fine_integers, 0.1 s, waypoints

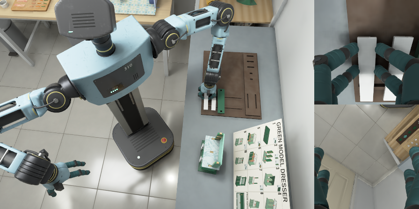R 315 -355 438, 0 0 -100, 0 100 0, 112, tips 19 -66 131, 19 66 131, -19 66 131, -19 -66 131. L 203 416 25, 0 0 -100, 65 76 0, 19, tips 19 18 130, 19 -17 131, -19 -17 131, -19 18 131. Base. Camera 606 -94 1261, -38 17 -91, 55 83 -7
31466,-35454,43809,11,-31393,-9,11170,1858,-6586,13115,1857,6572,13120,-1857,6572,13120,-1857,-6571,13121,20256,41561,2483,-10908,-29417,40,1864,1855,1769,13032,1857,-1715,13086,-1857,-1701,13081,-1857,1787,13080,0,0,0

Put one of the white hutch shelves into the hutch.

31497,-35532,43791,14,-31404,-14,11170,1859,-6583,13116,1857,6567,13122,-1857,6567,13122,-1857,-6567,13123,22570,39435,6437,-10895,-29353,-16,385,1855,884,12714,1857,-130,12452,-1857,-137,12451,-1857,230,12529,9,19,-1
